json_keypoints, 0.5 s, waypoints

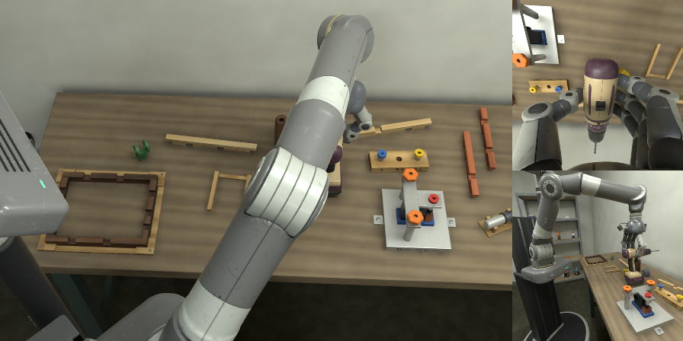R 617 181 194, -1 -1 -100, -71 70 0, 46, tips 0 -32 174, 30 37 177, 0 37 177, -30 36 178. Base. Camera -69 -349 1282, 38 43 -82, 74 -67 -1
{"arm": {"points": [618.7, 182.9, 313.9, 640.4, 158.1, 194.0, 593.8, 204.3, 194.0], "thumb": [0.0, -32.3, 173.6], "index": [30.3, 36.6, 177.4], "middle": [0.0, 36.6, 177.2], "ring": [-30.3, 36.4, 178.1]}, "base": [0.0, 0.0, 0.000]}

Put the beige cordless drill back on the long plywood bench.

{"arm": {"points": [617.2, 177.4, 308.4, 633.4, 158.8, 188.3, 597.8, 194.8, 188.6], "thumb": [0.0, -9.1, 164.4], "index": [30.3, 23.8, 174.6], "middle": [0.0, 23.8, 174.2], "ring": [-30.3, 23.3, 174.9]}}
